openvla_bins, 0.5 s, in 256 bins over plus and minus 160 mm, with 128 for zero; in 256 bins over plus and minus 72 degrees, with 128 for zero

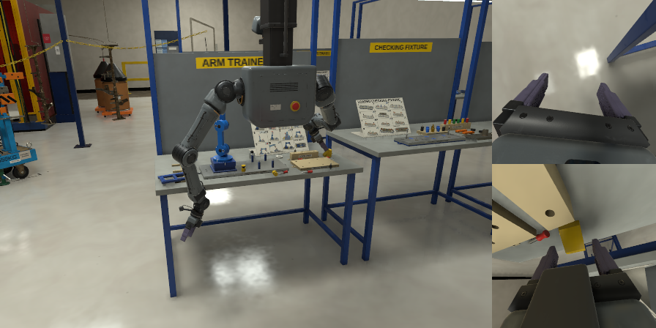R 556 -118 2368, 58 75 31, -5 -35 94, 68. L -325 397 1828, -41 91 9, 16 -3 99, 94. Base. Camera 1456, -2 -95 -31

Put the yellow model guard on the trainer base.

129 136 130 125 125 126 185 128 128 128 128 128 128 255 128 128 128
